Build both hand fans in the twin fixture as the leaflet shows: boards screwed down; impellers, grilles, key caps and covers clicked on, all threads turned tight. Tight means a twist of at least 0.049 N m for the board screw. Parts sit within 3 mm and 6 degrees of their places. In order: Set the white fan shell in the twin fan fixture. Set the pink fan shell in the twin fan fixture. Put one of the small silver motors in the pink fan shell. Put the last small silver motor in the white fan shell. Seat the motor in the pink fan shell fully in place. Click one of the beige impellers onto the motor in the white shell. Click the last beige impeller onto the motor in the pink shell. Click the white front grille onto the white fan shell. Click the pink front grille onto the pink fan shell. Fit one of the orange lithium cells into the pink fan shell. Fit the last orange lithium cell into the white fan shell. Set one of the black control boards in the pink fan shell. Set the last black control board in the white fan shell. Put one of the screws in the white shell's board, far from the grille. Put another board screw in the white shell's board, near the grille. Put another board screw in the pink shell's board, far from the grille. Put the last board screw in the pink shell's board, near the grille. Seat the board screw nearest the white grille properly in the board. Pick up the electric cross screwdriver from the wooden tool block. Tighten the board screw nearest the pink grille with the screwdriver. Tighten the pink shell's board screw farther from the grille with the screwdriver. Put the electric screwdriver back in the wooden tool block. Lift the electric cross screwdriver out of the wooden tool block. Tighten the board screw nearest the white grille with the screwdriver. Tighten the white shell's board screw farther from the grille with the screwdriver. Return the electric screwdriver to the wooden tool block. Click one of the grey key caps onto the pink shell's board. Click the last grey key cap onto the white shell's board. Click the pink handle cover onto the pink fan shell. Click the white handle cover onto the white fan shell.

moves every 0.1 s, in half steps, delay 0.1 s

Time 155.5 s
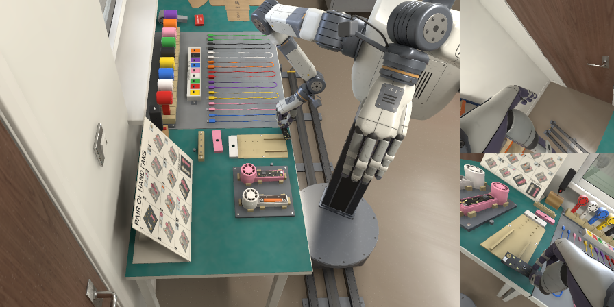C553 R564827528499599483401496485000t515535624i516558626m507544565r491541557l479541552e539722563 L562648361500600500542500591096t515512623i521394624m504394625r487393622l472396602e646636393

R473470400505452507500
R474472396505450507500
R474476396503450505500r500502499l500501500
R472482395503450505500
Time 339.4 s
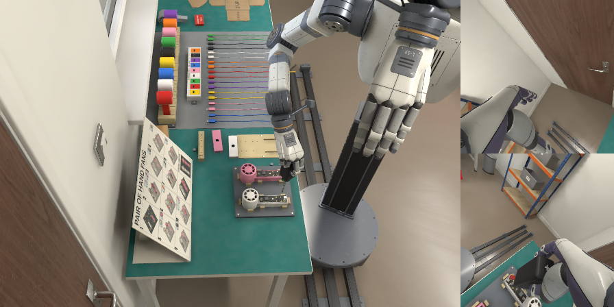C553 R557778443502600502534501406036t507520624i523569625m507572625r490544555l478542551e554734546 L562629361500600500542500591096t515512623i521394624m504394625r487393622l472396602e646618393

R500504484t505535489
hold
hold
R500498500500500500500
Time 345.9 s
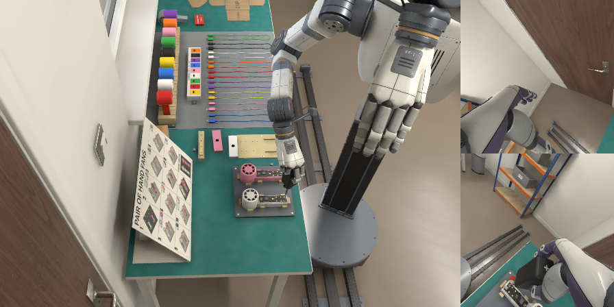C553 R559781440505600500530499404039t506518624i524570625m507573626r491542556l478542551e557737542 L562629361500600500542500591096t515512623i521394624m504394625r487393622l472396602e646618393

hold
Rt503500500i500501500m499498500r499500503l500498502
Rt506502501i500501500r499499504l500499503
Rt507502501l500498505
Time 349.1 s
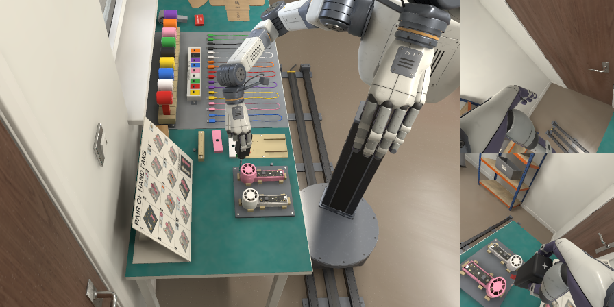C553 R516770464506600499516498401036t510521624i524570625m507573625r490542556l478542551e548720557 L562629361500600500542500591096t515512623i521394624m504394625r487393622l472396602e646618393

R397496560503510500500
R397498560502508501500
R397500560502508501500
R397498560500510500500
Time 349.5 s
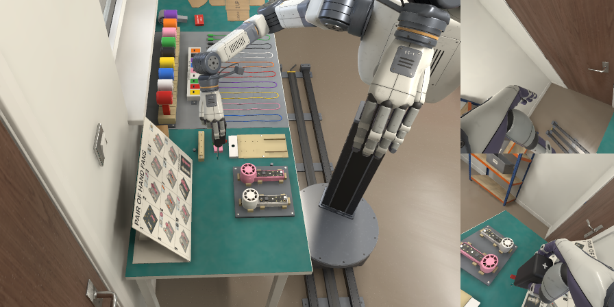C553 R495769476507600499510498401036t510521624i524570625m507573625r490542556l478542551e544717558 L561629361500600500542500591096t515512623i521394624m504394625r487393622l472396602e646618393

R399498560500510500500
R398496559500510500500
R398498559502510501500
R398498559503510500500
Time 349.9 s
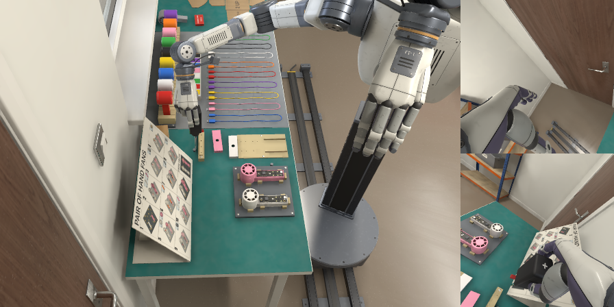C553 R474769488507600498503498400036t510521624i524570625m507573625r490542556l478542551e538715554 L561629361500600500542500591096t515512623i521394624m504394625r487393622l472396602e646618393

R398498559503510500500
R397496560502508501500
R401498558500508500500
R405498557500508500500
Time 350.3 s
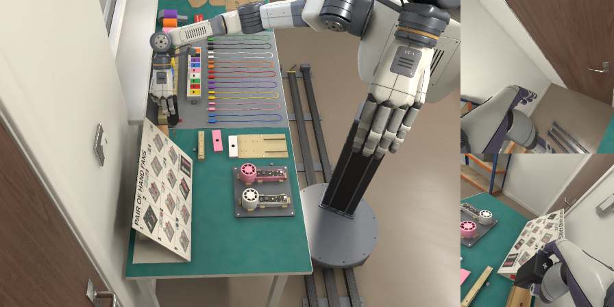C553 R454769500507600498497498400036t510521624i524570625m507573625r490542556l478542551e526711547 L561629361500600500542500591096t515512623i521394624m504394625r487393622l472396602e646618393

R427502541502508501500
R452508528
R479508514503502500500
hold
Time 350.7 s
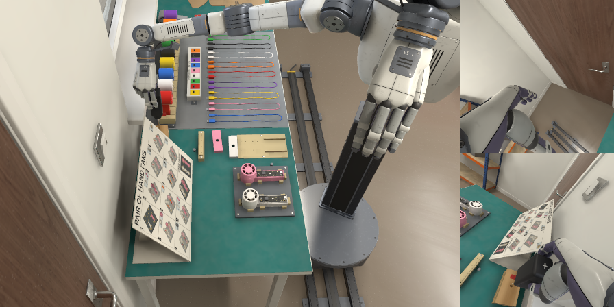C553 R440771508508600497492498400036t510521624i524570625m507573625r489542556l478542551e514706536 L561629361500600500542500591096t515512623i521394624m504394625r487393622l472396602e646618393

hold
hold
hold
R500500500
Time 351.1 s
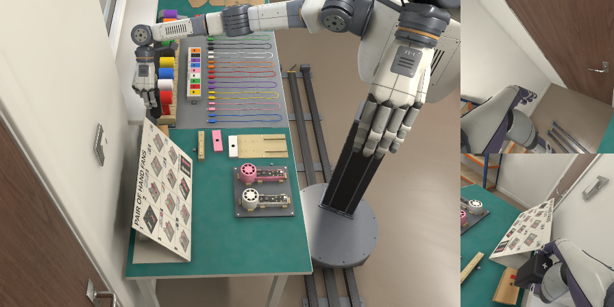C553 R440771508508600498492499400036t510521624i524570625m507573625r489542556l478542551e513705534 L562629361500600500542500591096t515512623i521394624m504394625r487393622l472396602e646618393

R498504496
R498506493501498498500
R496508492
R497508495
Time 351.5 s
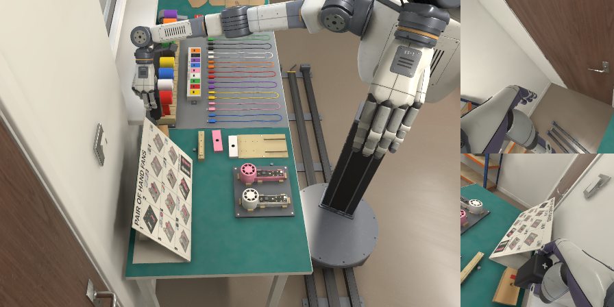C553 R440772507508600499493499400036t510521624i524570625m507573625r489542556l478542551e512705532 L561629362500600500542500591096t515512623i521394624m504394625r487393622l472396602e646618393

R498510496498500499500
R500508497
R498508499
R500508500
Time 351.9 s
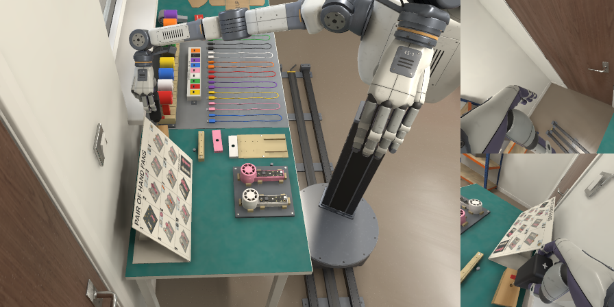C553 R439774507509600498493498400036t510521624i524570625m507573625r489542556l478542551e510705529 L561629361500600500542500591096t515512623i521394624m504394625r487393622l472396602e646618393

hold
Rt504534489m499481494r500501499
hold
hold
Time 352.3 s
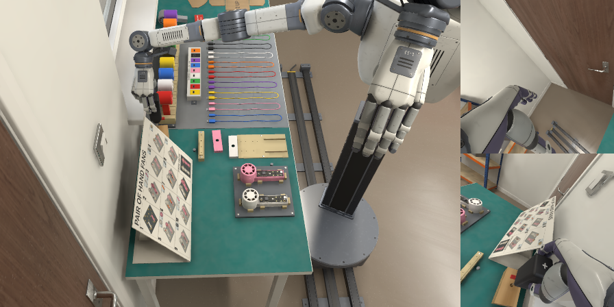C553 R439775507509600498493499400036t509521624i524570625m507573625r490543556l478542551e510705527 L561629361500600500542500591096t515512623i521394624m504394625r487393622l472396602e646618393

hold
R500504500e497502500 L500506500e500508500
R500518500e497516500 L500520500e500522500
R500536500e497532497 L501540498e501536498
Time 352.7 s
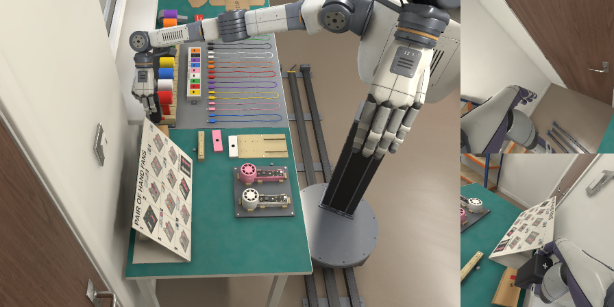C553 R439776507509600498493498400036t509521624i524570625m507574626r490543556l478542551e510705527 L561630361500600500542500591096t515512623i521394624m504394625r487393622l472396602e646618393

R500552500e495544491 L501552498e504546495
R505570504t510535488e497552487 L498554499e504548495
R500566500e499550492 L489548501e501546498
R493540499e499538502 L492538501e499540502
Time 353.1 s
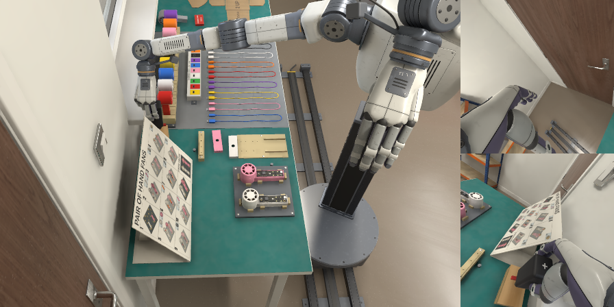C553 R440786507509600498493498400036t509521624i524570625m507573626r490543556l478542551e509713526 L562640361500600500542500591096t515512623i521394624m504394625r487393622l472396602e647627392

R500522500t506536488m499482493e503536513 L503526503e495536509
Re503524513 Le495520509
Rt504535488m499483494
hold
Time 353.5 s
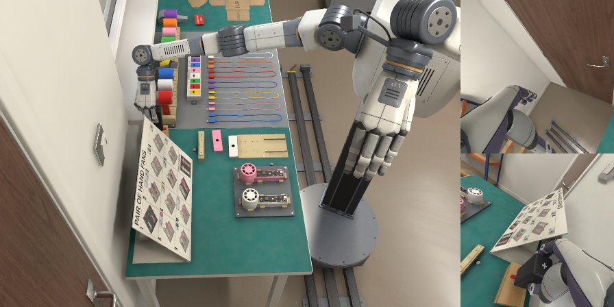C553 R439790507509600498493499400036t511521624i524570625m507573625r490543556l478542551e509720527 L562644361500600500541500591096t515512623i521394624m504394625r487393622l472396602e646633393

R497504500501500498500 L493504499
Rt504536488
hold
R504500501
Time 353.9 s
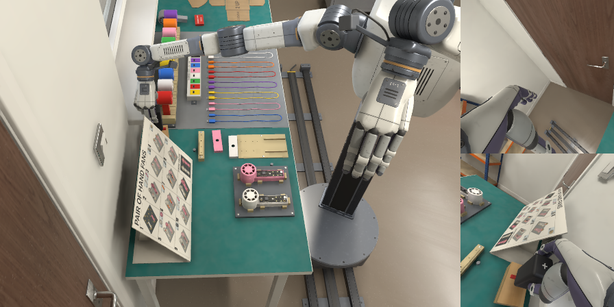C553 R439790506509600498493499400036t510521624i524570625m507573625r490543556l478542551e509720527 L561645361500600500542500591096t515512623i521394624m504394625r487393622l472396602e646633393

Rt503530491i498486496m499485495
Rt501513498i499494499m500493499
Rt501499500i500501500m500501500
Rt501497500i500503500m500502500
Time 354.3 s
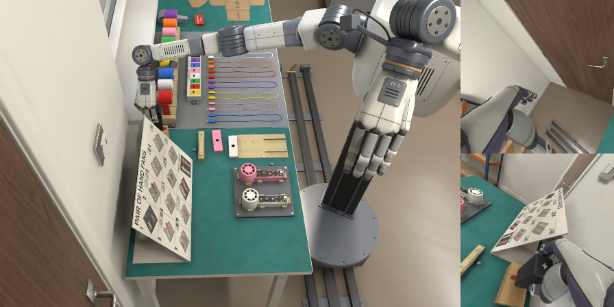C553 R439790506509600498493499400037t509520624i524570625m507574626r490543556l478542551e510720527 L561644361500600500542500591096t515512623i521394624m504394625r487393622l472396602e646633393

Rt501496500i500505500m500504500
Rt503490500i500511500m499510500r500498504l501498502
Rt505492500i500509500r500499504l501497503
Rt504496500m499503499r500498507l501498505
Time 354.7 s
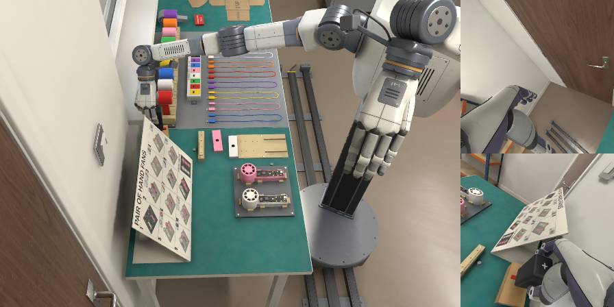C553 R439790507509600498493499400052t511513624i524578625m507581626r490542557l478541552e510720527 L562644361500600500542500591096t515512623i521394624m504394625r487393622l472396602e646633393

Rt503501500
Rm500498500r500500504l500500502
Rr500500502l500500502
Rr500500502
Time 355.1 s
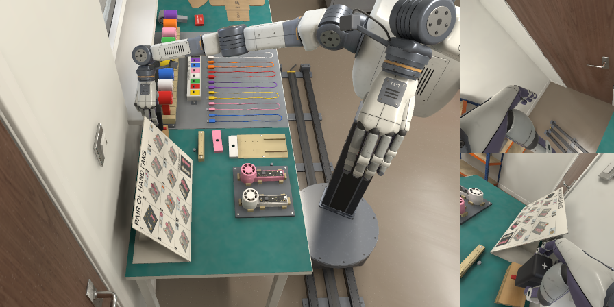C553 R439790507510600498493499400055t514512624i524582625m506582625r490541564l478539556e510720527 L562645361500600500542500591096t515512623i521394624m504394625r487393622l472396602e646633393

Rr500500502
Rr500500502l501500502
R500500500500498500500
R500500500499496502500
R500500500499494504500l500500501
R501500498499492504500
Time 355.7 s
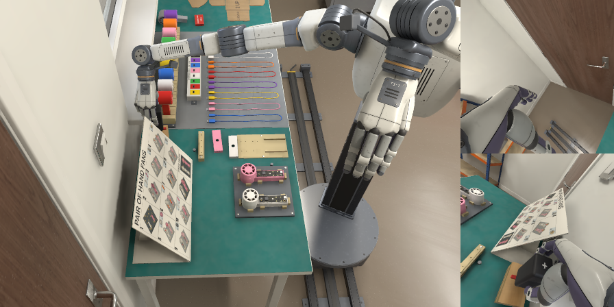C553 R439790507509600498494499400055t514512624i524582625m506582625r490541566l479539559e509720527 L562645361500600500542500591096t515512623i521394624m504394625r487393622l472396602e646633393

R501500498500492503500
R502500501500494503500
R500500500499494504500
R503500500499492504500
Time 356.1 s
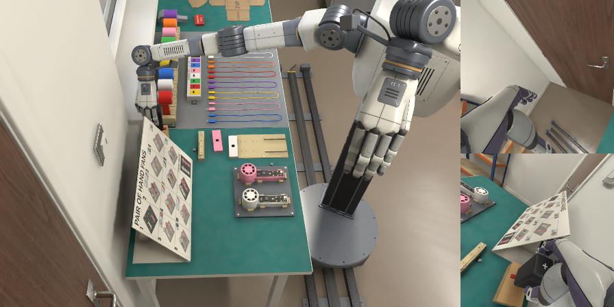C553 R439790507507600499499499400055t514512624i524582625m506582625r490541566l479539560e509720527 L562645361500600500542500591096t515512623i521394624m504394625r487393622l472396602e646633393

R503500500500492503500
R502500501500492503500
R500500500500494503500
R500500500499494504500
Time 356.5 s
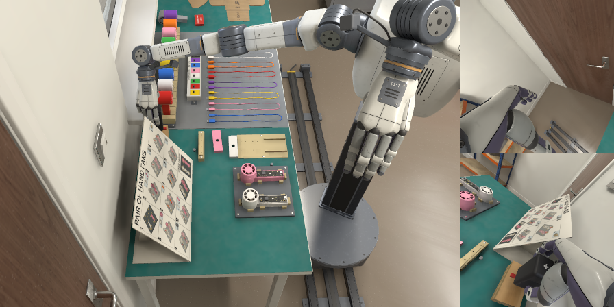C553 R440790507504600499505498400055t514512624i524582625m506582625r490541566l479539560e510720527 L562644361500600500542500591096t515512623i521394624m504394625r487393622l472396602e646633393

R501500498499492504500
R503500500500492503500
R503498500500492503500
R502500501502494504500r500499500
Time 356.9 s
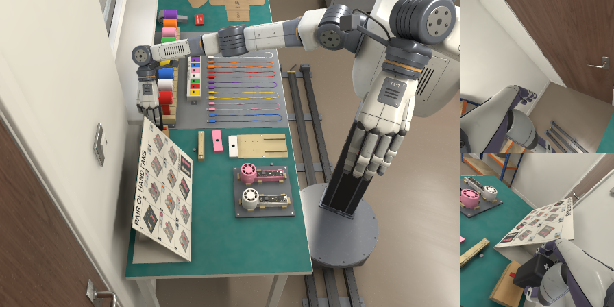C553 R440790506502600498510498400055t514512624i524582625m506582625r490541566l479539560e510720527 L562645361500600500542500591096t515512623i521394624m504394625r487393622l472396602e646633393

R500500500500494503500
R500500500500494503500
R501498498500494503500
R503500500500496503500
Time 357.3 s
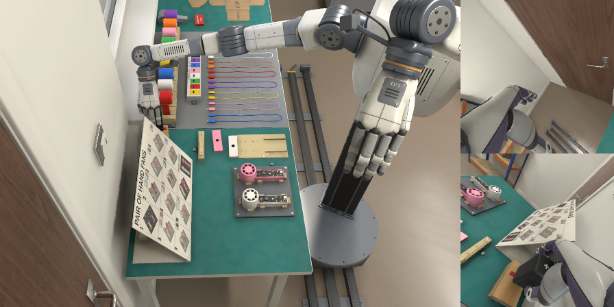C553 R440790507500600499514499401055t514512624i524582625m506582625r490540566l479539560e510720527 L562645361500600500542500591096t515512623i521394624m504394625r487393622l472396602e646633393

hold
hold
Rt501504501i499496501m500496500
R500500500t501505501i499495501m500495500
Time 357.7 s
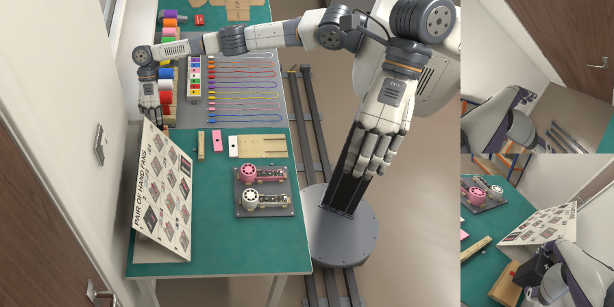C553 R440790507498600499516499401055t514512624i524582625m506582625r490540566l479539560e510720528 L561645361500600500542500591096t515512623i521394624m504394625r487393622l472396602e646633393

Rt500505500i500495500m500495500
Rt500504500i500494500m500495500
Rt500504500i500494500m500495500
Rt500504500i500495500m500495500
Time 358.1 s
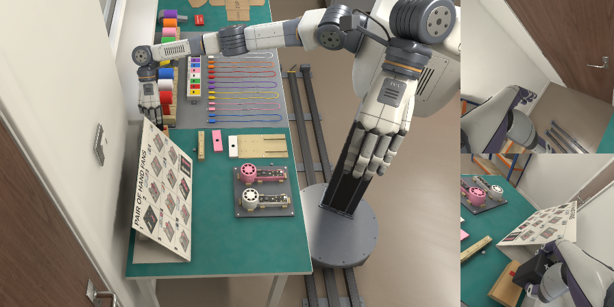C553 R440790507499600499516499401042t515518624i524575626m506575625r490540566l479539560e510720528 L561645361500600500542500591096t515512623i521394624m504394625r487393622l472396602e646633393

Rt500501500m500495500
Rt501509498i500494498m500496498r500501499l500500499
Rt502523494i499488497m500490496r500500497l501500498
Rt502526493i498487497m500489496l501500497
Rt502526493i498486497r500500497
Rm499488497r500500497l501500497
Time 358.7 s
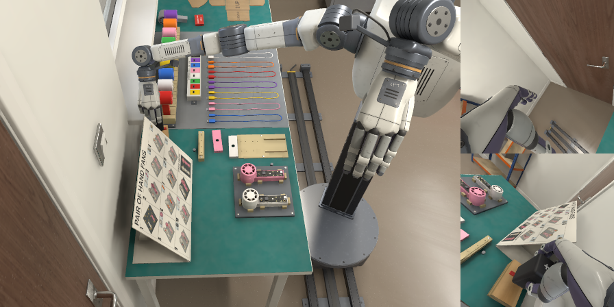C553 R440790507499600499516499401037t515520624i524572625m507572625r490540564l479539558e510720528 L561645361500600500542500591096t515512623i521394624m504394625r487393622l472396602e646633393

Rr500500497
Rr500500497l501501498
Rr500500497l500500498
hold
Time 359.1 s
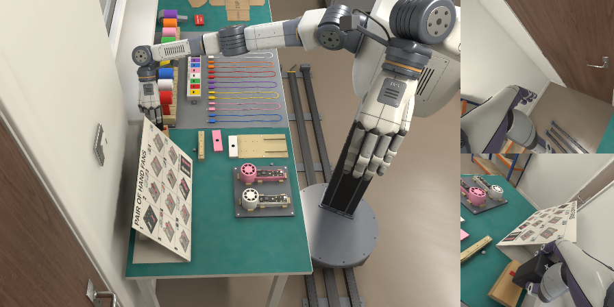C553 R440790507499600499516499401036t515520624i524572625m506572625r490540560l479540554e510720528 L561645361500600500542500591096t515512623i521394624m504394625r487393622l472396602e646633393

R500496500r500501497l500500498 L502496501
R500484500e500484503 L500486500e499486502
R500466500t502527493i499486497m500488496e499466502 L500468500e500468500
R500448500t503530491i499484496m500486495r500501499l500501499e500450503 L502452501e499452502
R503442500t503533489i498482495m500484494e502450507 L504444501e497450503
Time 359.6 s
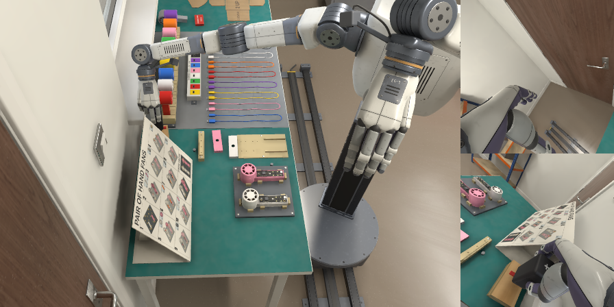C553 R440787507499600499516499401036t515520624i524572625m506572625r490541557l479540552e510717529 L561642361500600500542500591096t515512623i521394624m504394625r487393622l472396602e646630394

R502438501t503535488i498481495r500501499l500501499e502450510 L504444501e496450505
R500444500m499484494r499501499l500501499e501452506 L503450500e499454502
R500462500e497456495 L500466500e505458494
R500482500e496472489 L498484499e506474492
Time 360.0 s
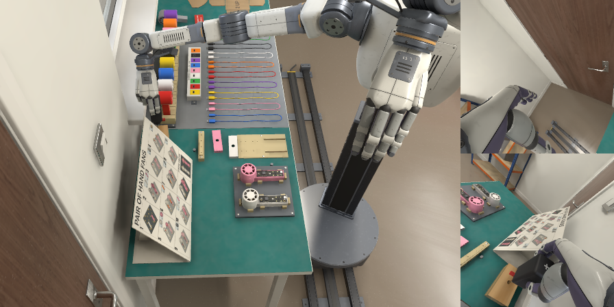C553 R440776507498600499516499401036t515521624i524571625m507572625r490542557l478541551e510708530 L562631362500600500541500591096t515512623i521394624m504394625r487393622l472396602e645620394

Re498490493 Le504492495
hold
hold
R500496500
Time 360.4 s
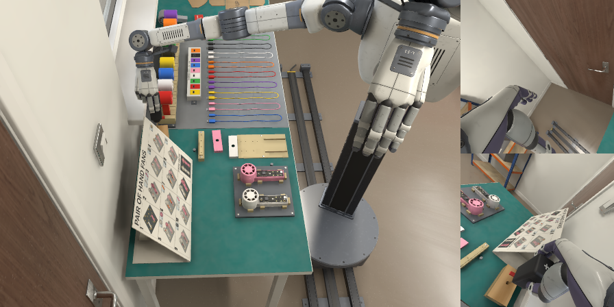C553 R440774507499600499516499401036t514521624i525571626m507572625r490542556l478541551e510704529 L561629361500600500542500591096t515512623i521394624m504394625r487393622l472396602e646617393

Rt505535488r500501499
R500492500
R501484498
R501476498
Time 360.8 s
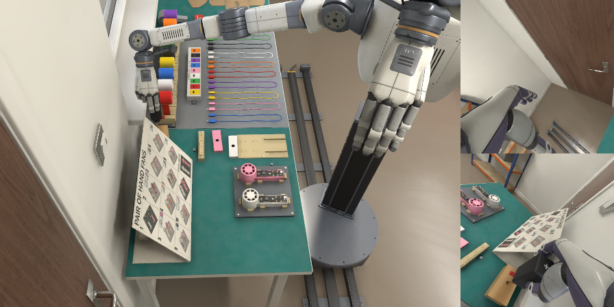C553 R440774507499600499516499401036t515521624i525571626m507572625r490543556l478541551e510704529 L561629362500600500542500591096t515512623i521394624m504394625r487393622l472396602e646617393

R500476500
R500480500
hold
hold
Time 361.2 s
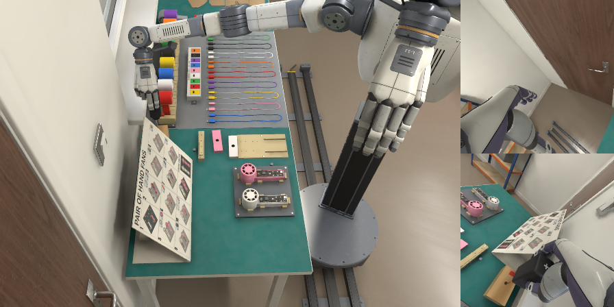C553 R440770506498600499516499401036t515521624i525571626m507572625r490543556l478541551e511703532 L561629362500600500542500591096t515512623i521394624m504394625r487393622l472396602e646617393

hold
R516498490
R536498475500498500500
R564498459
